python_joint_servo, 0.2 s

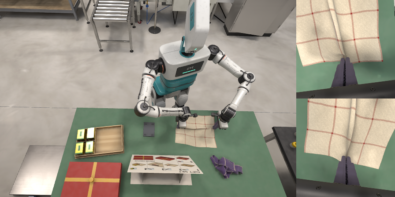R joints 84 35 -106 112 78 -74 13, 388 -125 835, 0 0 -100, 91 -41 0, 2. L joints 78 31 -94 88 -100 79 -56, 493 146 837, 0 0 -100, -91 41 0, 3. Torso joints 387. Base. Camera 748 -544 2017, -50 20 -84, 35 94 2
right.servo_j([1.469, 0.614, -1.847, 1.952, 1.362, -1.290, 0.225])
right.gripper.move(0.002)
left.servo_j([1.369, 0.546, -1.649, 1.534, -1.738, 1.382, -0.981])
left.gripper.move(0.003)
torso.move(0.387)
base.move(0.000, 0.000, 0.000)

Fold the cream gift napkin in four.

right.servo_j([1.539, 0.633, -1.788, 1.988, 1.451, -1.366, 0.217])
right.gripper.move(0.000)
left.servo_j([1.444, 0.566, -1.606, 1.577, -1.677, 1.468, -0.973])
left.gripper.move(0.000)
